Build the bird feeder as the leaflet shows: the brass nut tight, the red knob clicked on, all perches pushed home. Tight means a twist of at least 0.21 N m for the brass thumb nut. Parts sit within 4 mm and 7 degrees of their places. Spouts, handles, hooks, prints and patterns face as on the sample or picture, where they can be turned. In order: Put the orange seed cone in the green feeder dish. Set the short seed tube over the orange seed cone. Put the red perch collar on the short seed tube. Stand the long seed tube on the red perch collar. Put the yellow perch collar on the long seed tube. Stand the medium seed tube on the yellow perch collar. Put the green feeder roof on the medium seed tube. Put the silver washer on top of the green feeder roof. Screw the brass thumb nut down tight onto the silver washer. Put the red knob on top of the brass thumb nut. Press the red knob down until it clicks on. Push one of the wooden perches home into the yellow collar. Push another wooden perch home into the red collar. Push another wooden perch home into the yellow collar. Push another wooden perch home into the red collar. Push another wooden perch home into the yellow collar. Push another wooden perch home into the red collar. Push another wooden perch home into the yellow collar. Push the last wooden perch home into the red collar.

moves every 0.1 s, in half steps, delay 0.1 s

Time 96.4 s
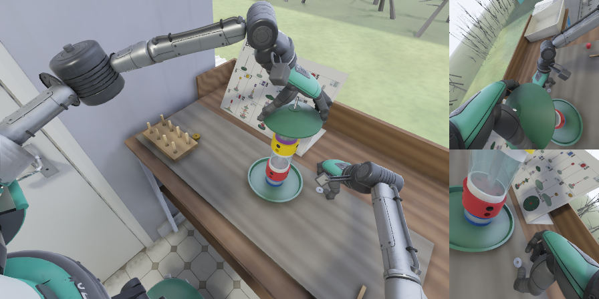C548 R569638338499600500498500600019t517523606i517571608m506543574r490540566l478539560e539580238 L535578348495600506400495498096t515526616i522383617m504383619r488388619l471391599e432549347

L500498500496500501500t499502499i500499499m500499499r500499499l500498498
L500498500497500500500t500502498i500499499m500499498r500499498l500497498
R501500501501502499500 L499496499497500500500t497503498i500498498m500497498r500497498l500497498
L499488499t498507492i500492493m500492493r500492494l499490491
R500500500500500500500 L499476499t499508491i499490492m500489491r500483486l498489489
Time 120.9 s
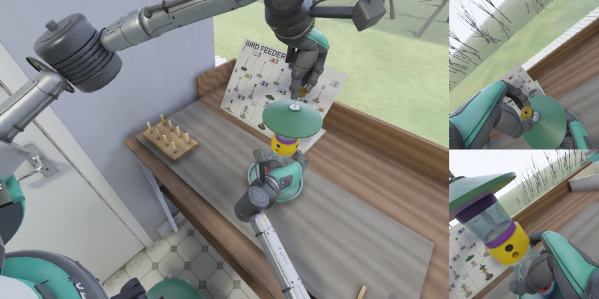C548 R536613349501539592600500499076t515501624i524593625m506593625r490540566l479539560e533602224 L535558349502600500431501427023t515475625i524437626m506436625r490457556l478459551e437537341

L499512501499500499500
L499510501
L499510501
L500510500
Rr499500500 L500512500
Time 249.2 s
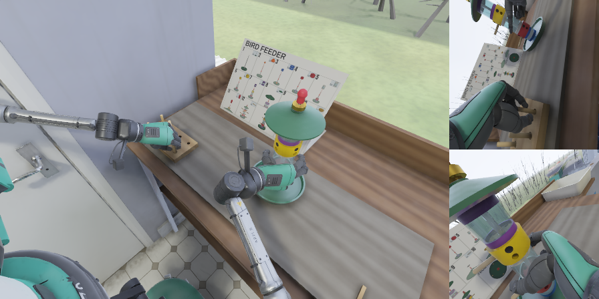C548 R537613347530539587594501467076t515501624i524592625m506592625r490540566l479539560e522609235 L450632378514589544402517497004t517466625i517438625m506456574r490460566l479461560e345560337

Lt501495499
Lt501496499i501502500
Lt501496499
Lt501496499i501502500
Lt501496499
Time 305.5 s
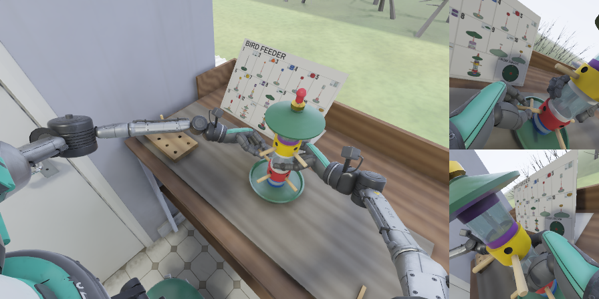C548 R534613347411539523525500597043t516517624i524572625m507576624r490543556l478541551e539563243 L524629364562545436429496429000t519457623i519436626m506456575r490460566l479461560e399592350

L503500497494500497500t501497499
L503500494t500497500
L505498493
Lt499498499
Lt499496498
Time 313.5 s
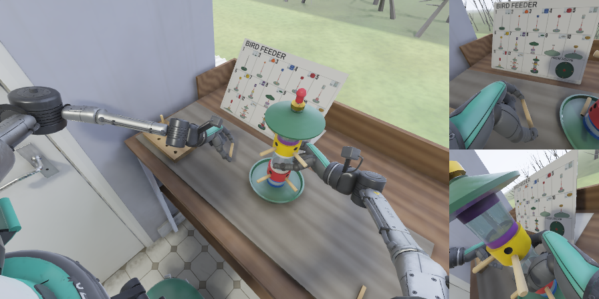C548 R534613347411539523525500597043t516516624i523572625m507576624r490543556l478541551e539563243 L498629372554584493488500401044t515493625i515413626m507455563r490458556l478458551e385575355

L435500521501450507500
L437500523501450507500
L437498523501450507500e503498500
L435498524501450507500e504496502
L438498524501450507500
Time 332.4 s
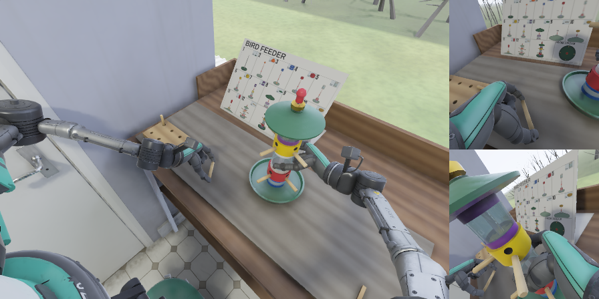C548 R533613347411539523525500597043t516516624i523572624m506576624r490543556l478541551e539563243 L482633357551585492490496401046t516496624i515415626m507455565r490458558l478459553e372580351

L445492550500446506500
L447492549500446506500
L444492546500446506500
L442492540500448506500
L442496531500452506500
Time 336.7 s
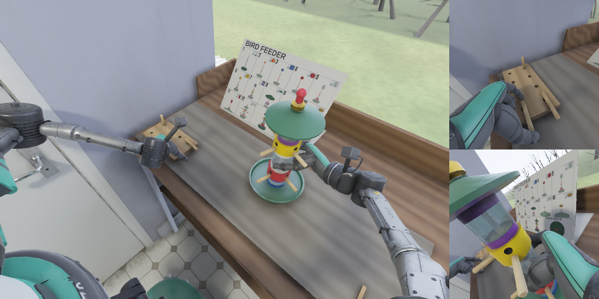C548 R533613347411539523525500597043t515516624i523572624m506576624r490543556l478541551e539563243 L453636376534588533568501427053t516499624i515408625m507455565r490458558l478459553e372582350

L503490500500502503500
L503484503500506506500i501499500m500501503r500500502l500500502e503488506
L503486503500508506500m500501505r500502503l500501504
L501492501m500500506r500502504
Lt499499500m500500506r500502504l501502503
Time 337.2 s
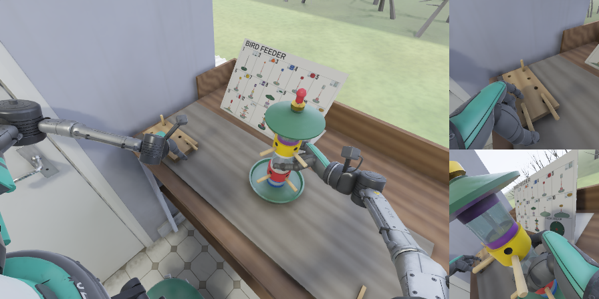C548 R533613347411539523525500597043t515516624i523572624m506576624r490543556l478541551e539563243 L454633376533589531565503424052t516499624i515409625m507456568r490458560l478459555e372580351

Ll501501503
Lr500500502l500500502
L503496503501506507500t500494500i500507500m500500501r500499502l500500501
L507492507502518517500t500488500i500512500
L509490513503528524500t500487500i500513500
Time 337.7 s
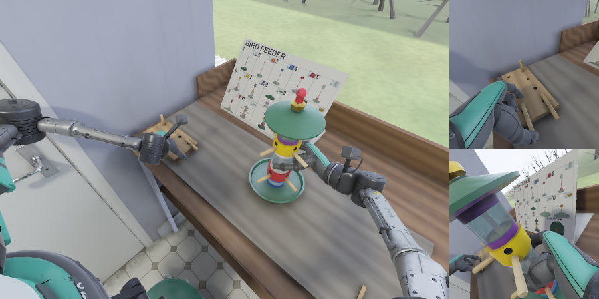C548 R533613347411539523525500597043t515516624i523572624m506576624r490543556l478541551e539563243 L454633376531590530564504423050t515498624i515409625m507456574r490460565l478461559e372580351

L511494517503534530500t500488500i500512500
L511496517503538533500t500490500i500512500
L513496515501540534500t500491500i500512500
L514496512501538534500t500491500i500510500
L518496508501538531500t500491500i500505500
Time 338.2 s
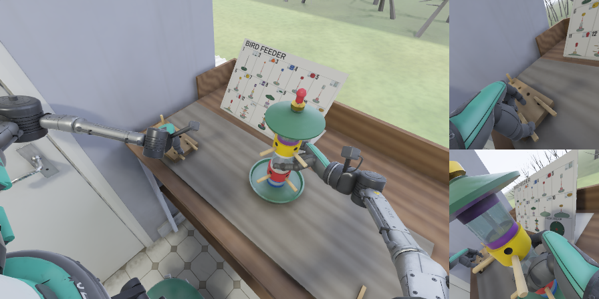C548 R533613347411539523525500597043t515516624i523572624m506576624r490543556l478541551e539563243 L456632380514596525534519408022t515480624i515429625m507456574r490459566l479461559e373578352

L518496499501538531500t501500500
L517496495503538533500t501495499i501508498m500500499r500500499l500500499
L515496489503538533500t500497500i500501500m499500500r500500501l501500500e514488506
L513496485503538533500t500495499i500503499r499500500
L511494482501538531500t500491498i501507498m500500498r500500498l500499498
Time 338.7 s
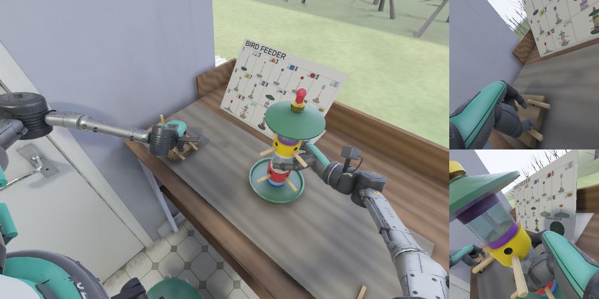C548 R533613347411539523525500597043t515516624i523572624m506576624r490543556l478541551e539563243 L459631380493597524494524403010t516472624i516439624m506456573r490459565l479461559e377577353

L507496480501536531500t500501500i500499500m500500501r500501500l500500501
L502496482501536531500t500496499i500503499m500500499r500500499l500500499
L501496480503538533500t500504502i499494502m500500502r500500502l500500501
L498496480501538534500t500502501l500500501
L498496480501538534500
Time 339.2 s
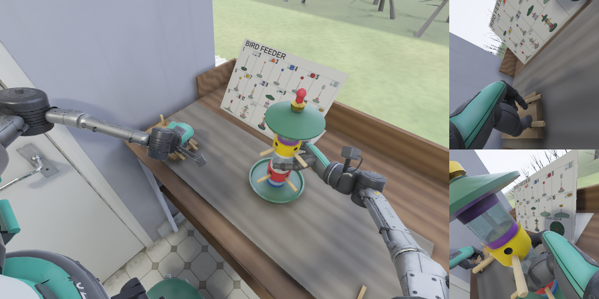C548 R533613347411539523525500597043t515516624i523572624m506576624r490543556l478541551e539563243 L460630375474592531456518412005t516468623i516440624m506456573r490460565l479461558e378575354

L497498481501536531500
L495504483500532527500
L495508488500524521500
L498512491501516513500
L499514496501510507500
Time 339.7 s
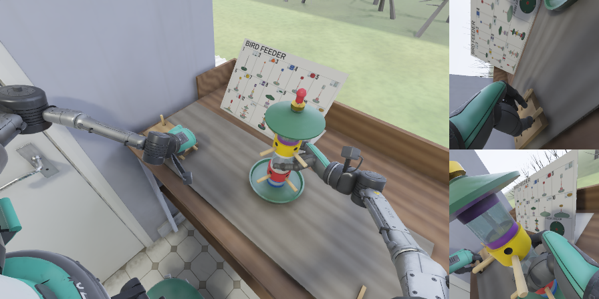C548 R533613347411539523525500597043t515516624i523572624m506576624r490543556l478541551e539563243 L458630372462583541429503429009t515470624i515436625m506456575r490460566l479461560e378574354

L500512497
L500508500
hold
hold
hold
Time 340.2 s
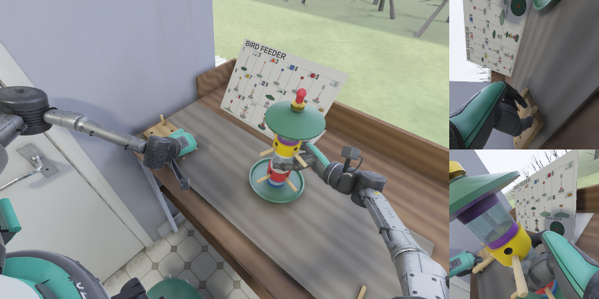C548 R533613347411539523525500597043t515516624i523572624m506576624r490543556l478541551e539563243 L458632371461581543426501432009t515470624i515436625m506456575r490460566l479461560e378574354

L500506500
L499510499
L497514497
L497514497
L497510497
L497506497e501494501
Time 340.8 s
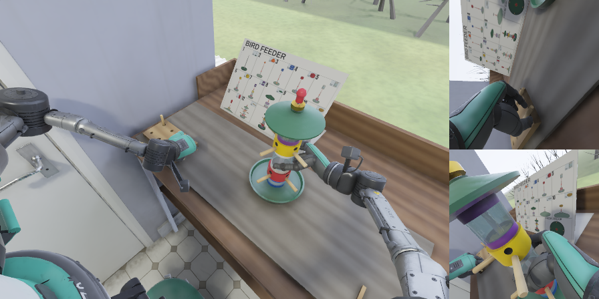C548 R533613347411539523525500597043t515516624i523572624m506576624r490543556l478541551e539563243 L458635371461581543426501432009t515470624i515436625m506456575r490460566l479461560e378575354

hold
hold
hold
Lt502498501i501502500
hold
Lt502498500
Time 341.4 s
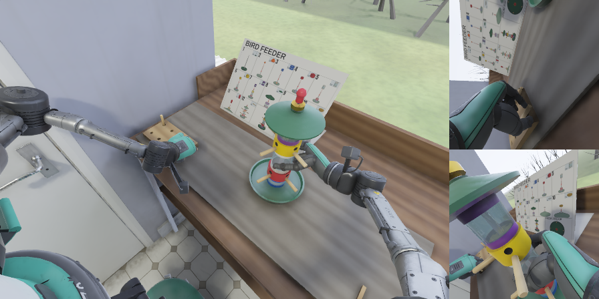C548 R534613347411539523525500597043t515516624i523572624m506576624r490543556l478541551e539563243 L457636371461581543426501432008t516470625i516437626m506456575r490460566l479461560e378575354

Lt501495500i501502500
Lt501495499i501502500
Lt501495499i501503499
Lt501494499i501503499
hold
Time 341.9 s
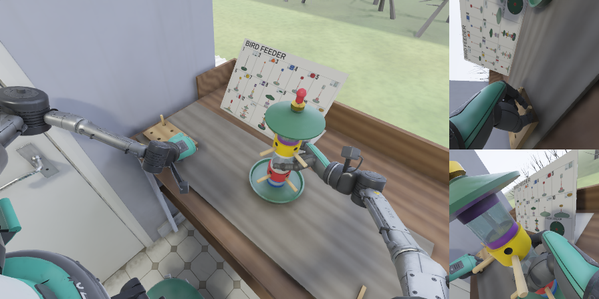C548 R534613347411539523525500597043t515516624i523572624m506576624r490543556l478541551e539563243 L457636371461581543426501432001t518464624i517440625m506456575r490460566l479461560e378575354

Lt500496499
Lt501494498
Li501502500
hold
Lt501495499
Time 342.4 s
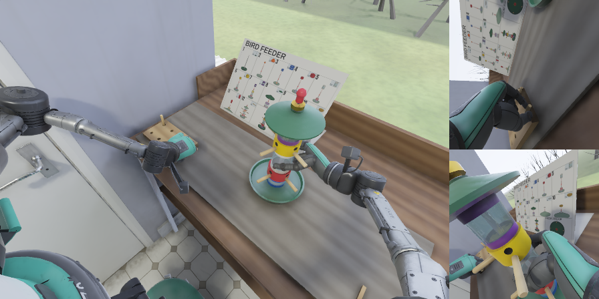C548 R534613347411539523525500597043t515516624i523572624m506576624r490543556l478541551e539563243 L457636371461581543426501432000t519460624i518439626m506456575r490460566l479461560e378575354

L501496499t501496499
L500492500497498500500
L499486501493498495500
L496478504489498488500
L493470507483498478500
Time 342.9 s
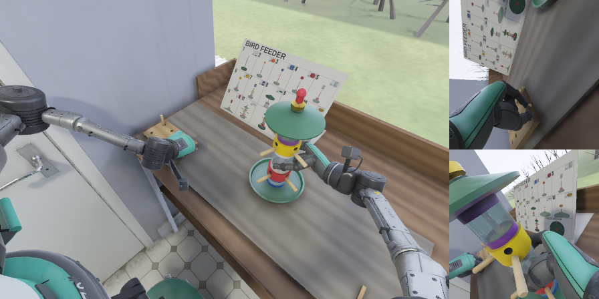C548 R534613347411539523525500597043t515516624i523572624m506576624r490543556l478541551e539563243 L457634371462583540427500432000t519460624i519438626m506456575r490460566l479461560e377574354

L490466509473496470500
L488466511468496465500
L487466512465494462500
L485470513465494462500
L485474513465494462500
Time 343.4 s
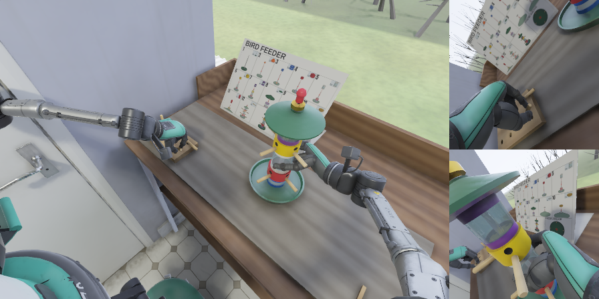C548 R534613347411539523525500597043t515516624i523572624m506576624r490543556l478541551e539563243 L455626373489598516430503428000t519460624i519438626m506456575r490460566l479461560e360567348

Rt500547483i497476492m500477491 L485480513465494462500
L487482515464496460500
L488486514465496459500
L487490512465494459500
L485496511465494462500
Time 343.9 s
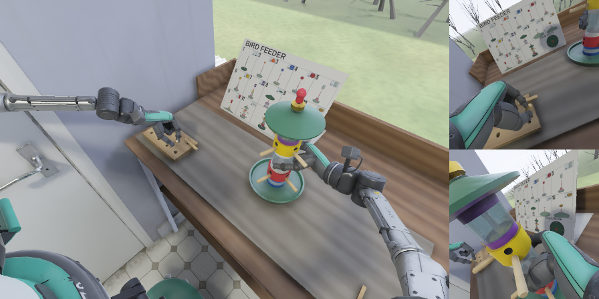C548 R534613347411539523525500597043t515516624i523572624m508575624r490543556l478541551e539563243 L453622375524596485435505424000t519460624i519438626m506456575r490460566l479461560e346561339

L487502512465494462500
L488508511466496463500
L488510511469496466500
Re500502500 L491510511472494469500e497516497
L492512510473496470500
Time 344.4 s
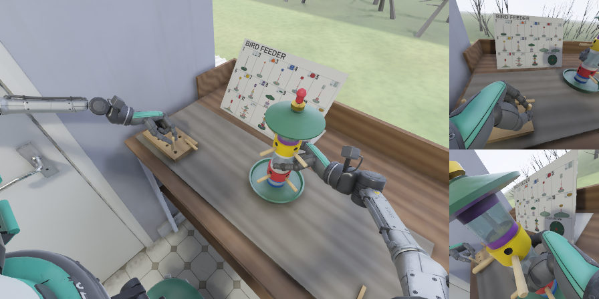C548 R534613347411539523525500597043t515516624i523572624m508575624r490543556l478541551e539563243 L450622377554575461439503421000t519460624i519438626m506456575r490460566l479461560e342559334

L496508504477498472500
L496506501482498481500
L499502501491498490500
hold
hold
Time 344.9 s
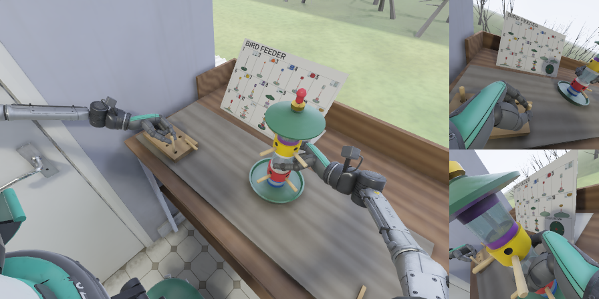C548 R534613347411539523525501597043t515516624i523572624m508575624r490543556l478541551e539563243 L449624378567558452441501419000t519460624i519438626m506456575r490460566l479461560e343562335

hold
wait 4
L500500500506498497500
L500504500509498495500
L499504499510500493500
L499504499510500493500
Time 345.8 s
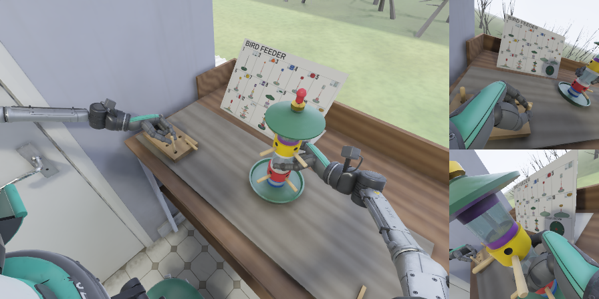C548 R534613347411539523525501597043t515516624i523572624m508575624r490543556l478541551e539563243 L449624378568558455442504419000t519460624i519438626m506456575r490460566l479461560e342564334

L500502497507500496500
L501500499
hold
hold
hold
L500502500
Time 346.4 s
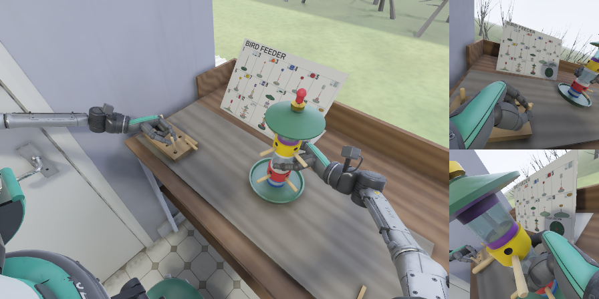C548 R534613347411539523525501597043t515516624i523572624m508575624r490543556l478541551e539563243 L449625378570558458442510419000t519460624i519438626m506456575r490460566l479461560e341567332

L500506500
L500508500
L500508500
L500510500
L500510500
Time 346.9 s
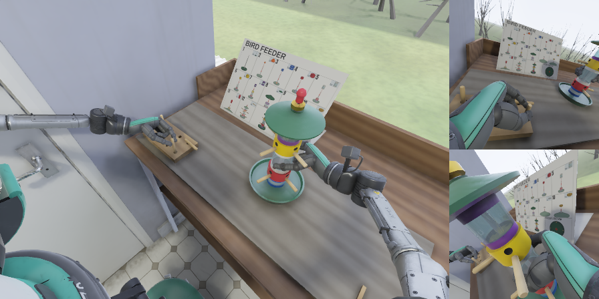C548 R534613347411539523525501597043t515516624i523572624m508575624r490543556l478541551e539563243 L449627378570558458442510419000t519460624i519438626m506456575r490460566l479461560e341568333

hold
hold
L499500499
hold
L501500499501498501500
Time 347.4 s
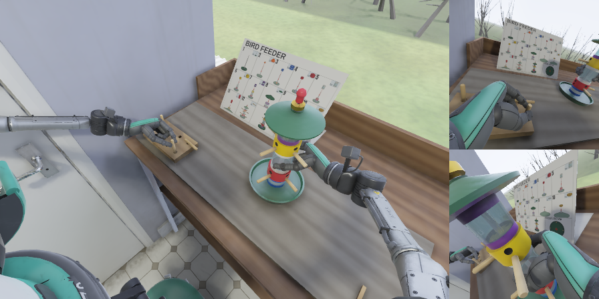C548 R534613347411539523525501597043t515516624i523572624m508575624r490543556l478541551e539563243 L449628378570558458442510419000t519460624i519438626m506456575r490460566l479461560e341569332

Rt501547483i498477492 L500504497501486501500
L499510496500474500500
L498512491500468500500
L499510493500470500500
L499506496500480500500
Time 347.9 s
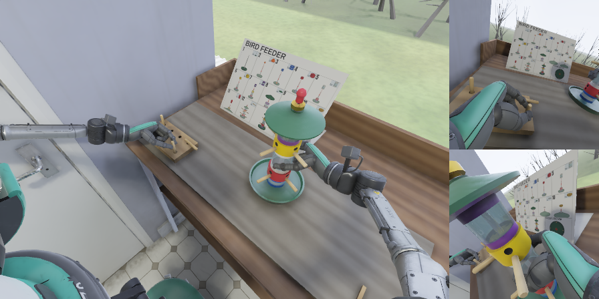C548 R534613347411539523525500597043t515516624i523572624m508575624r490543556l478541551e539563243 L449630378576559471458510410000t519460624i519438626m506456575r490460566l479461560e338571329

hold
hold
hold
Lt501497499i500503499
Lt500499500i500501500
Lt500501500i500499500
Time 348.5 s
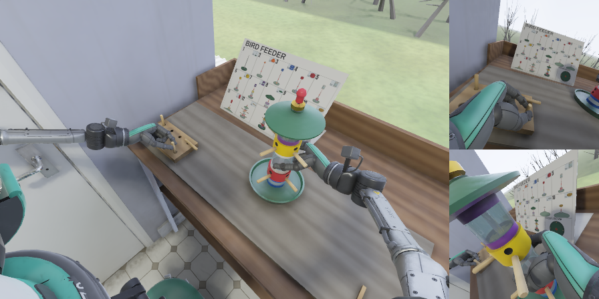C548 R534613347411539523525500597043t515516624i523572624m508575624r490543556l478541551e539563243 L449631378577558476463510408000t519460624i519438626m506456575r490460566l479461560e337572327

L503498500t500502500i500499500
L503498503501500501500t500502500i500498500
L503496503506502503500t500503500i500497500
L501488501512508508500t499506500i499496500
L503478500519514512500t498507500i498499499e502474509
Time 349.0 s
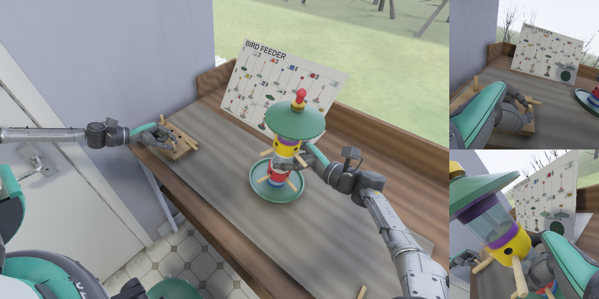C548 R534613347411539523525500597043t515516624i523572624m508575624r490543556l478541551e539563243 L449630378576560476462512408002t519463624i519435626m506456575r490460566l479461560e337571327

L504478499527518518500t497506500i497501499e505464514
Re500500500 L506480497534522520500e509458516
Re500500500 L507486496536524521500t498502500e511460517
Re500498500 L507492496536524521500e513466518
Re500498500 L507492499537524523500e513468515
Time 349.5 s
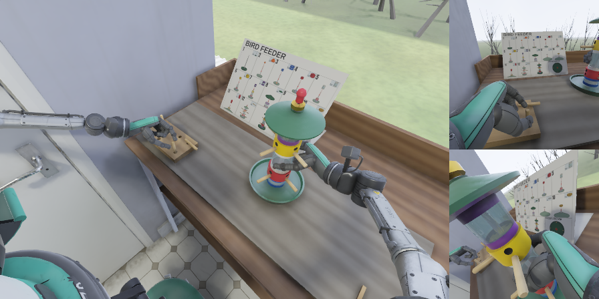C548 R534613347411539523525500597043t515516624i523572624m508575624r490543556l478541551e539563243 L449626378560578483443527423009t516470624i516435625m506456575r490460566l479461560e339562331

Re501500499 L507494496539526524500i499500500e512474513
Rt502547483i499477492m498477491 L509494495539526524500e508484509
L507496496540526526500e505494506
L506494497541524525500
L504496496540526523500
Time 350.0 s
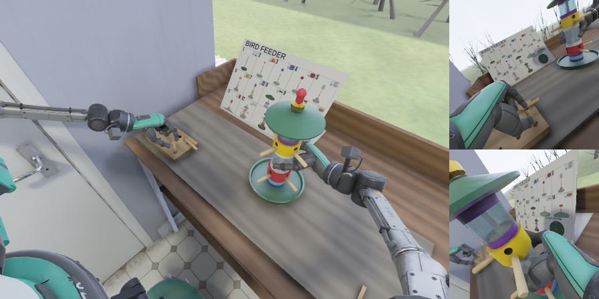C548 R534613347411539523525501597043t516516624i525571624m508575624r490543556l478541551e539563243 L450625378538592501421534449010t516470624i515435625m506456575r490460566l479461560e342557334

L506496495540526523500
L506498495540526523500
L506496495539526524500
L506498495539526524500
L505504493536522521500
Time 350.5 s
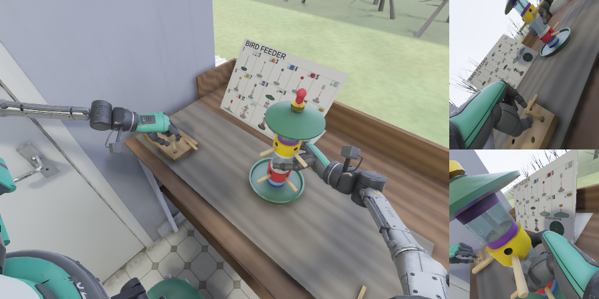C548 R534613347411539523525501597043t516516624i525571624m508575624r490543556l478541551e539562243 L451625378521594528406527481010t516470624i515435625m506456575r490460566l479461560e343557335

L503514494529518517500
L499524496519512512500
L496534498510506508500
L496530498
L497520500
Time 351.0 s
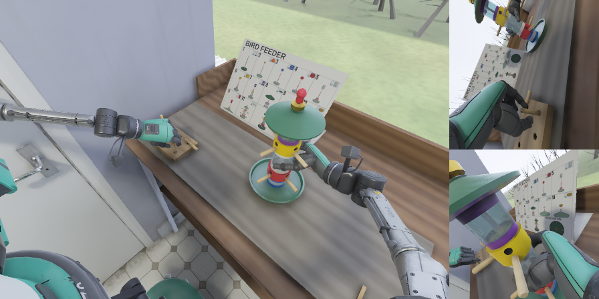C548 R534613347411539523525501597043t516516624i525571624m508575624r490543556l478541551e539562243 L450630378514589543401517497010t516470624i515435625m506456575r490460566l479461560e344559337

Rt503548483 L497510500
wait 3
Lt501499501i501501500
hold
Lt501498500
Lt501496500i501501500
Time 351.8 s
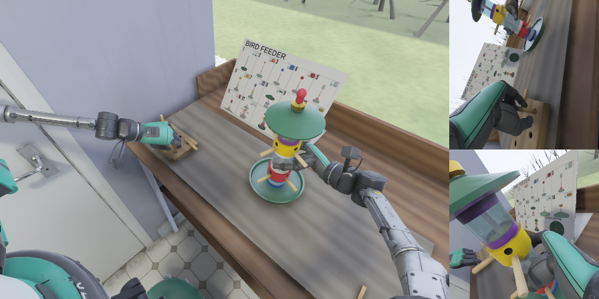C548 R534613347411539523525501597042t516516624i525571624m508575624r490543556l478541551e539562243 L450632378514589543402517497009t516470625i516436625m506456574r490460566l479461560e345560337

Lt501496500i501501500
Lt501496500i501502500
Lt501496499
Lt501495499i501502500
hold
Lt501496500
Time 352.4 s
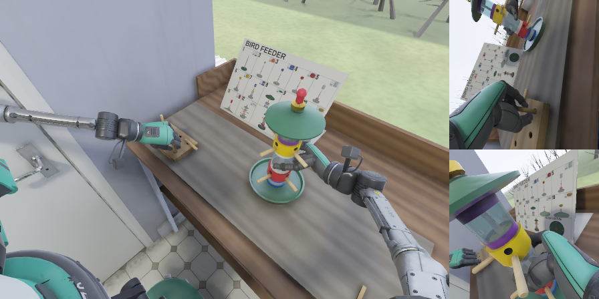C548 R534613347411539523525501597042t516516624i525571624m508575624r490543556l478541551e539562243 L450632378514589543402517497001t518463624i517438625m506456574r490460566l479461560e345560337

Lt501496500i501502500
Lt501496499
Lt501494498
L501494499t501494498i501502500
Rt504548482i496477492 L501486499t501494498
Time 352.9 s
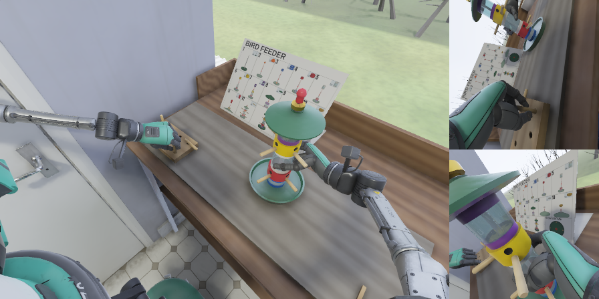C548 R534613347411539523525501597042t516516624i525571624m508575624r490543556l478541551e539562243 L450632378514589543402517497000t518460624i519438626m506456574r490460566l479461560e345560337

L500472500t501494498
L500462500t501494498
Rt503541488i498480494m498480493l500501500 L503454500499500499500
Rt502534491i498483495m498483494 L507452499496500498500
L520460501486496497500
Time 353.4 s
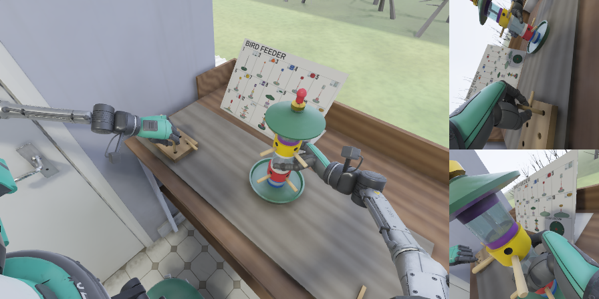C548 R534613347411539523525500597043t516516624i524572624m507575624r490543556l478542550e539563243 L450625378514589543402517497000t519457623i519436627m506456575r490460566l479461560e343558336

Rt502535491 L537472502478494493500
Rt503540489i498481494m499481493 L555488504466490490500
Rt503544486i498479493m499479492 L568500503457488488500
Rt504548482i497477492m499477490 L575506502452486486500
L575508502452486486500
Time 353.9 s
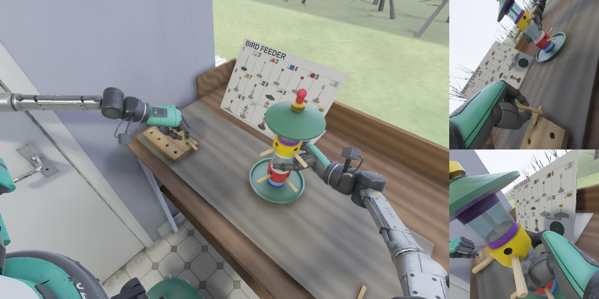C548 R534613347411539523525500597043t516516624i524572624m506575624r490543556l478542550e539563243 L461619378519596521404522485000t519457623i519436627m506456575r490460566l479461560e350563341

Rm499477491 L574510501452486486500
L574512501452486486500e562534530
L574512498451484485500
L574512498451484485500
L572516499452486486500
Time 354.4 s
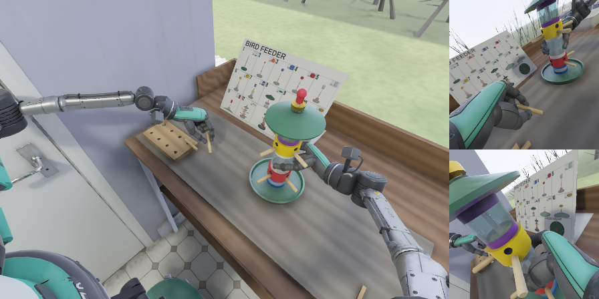C548 R534613347411539523525500597043t516516624i523572624m506575624r490543556l478542550e539563243 L482622376531593481410522463000t519457623i519436627m506456575r490460566l479461560e366573350

L572516499452486486500
R500500500 L572516496452486486500
L573516493452484486500
L574518492451484488500
L574518492452484486500
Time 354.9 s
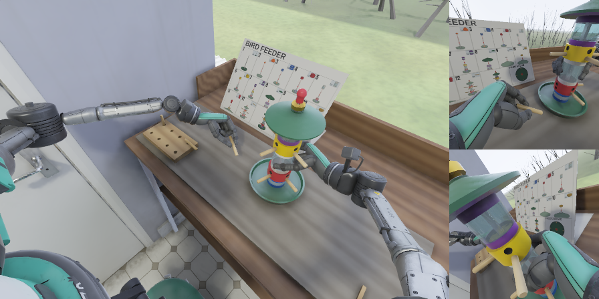C548 R534613347411539523525500597043t516516624i523572624m506575624r490543556l478542550e539563243 L502626374546572449418512444000t519457623i519436627m506456575r490460566l479461560e383585352

L570518488455486487500
L563516483459488488500
L552512480471490492500
Rt503548483 L539508478482492495500
L525502480492496497500e514504498
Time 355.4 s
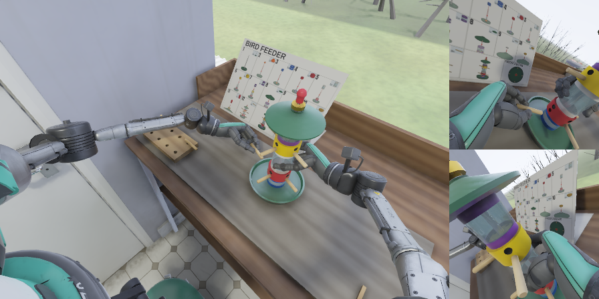C548 R534613347411539523525500597043t516516624i523572624m506575624r490543556l478542550e539563243 L519629369559544432426496433000t519457623i519436627m506456575r490460566l479461560e399596348

L513502485
L505498493
hold
hold
L500500500
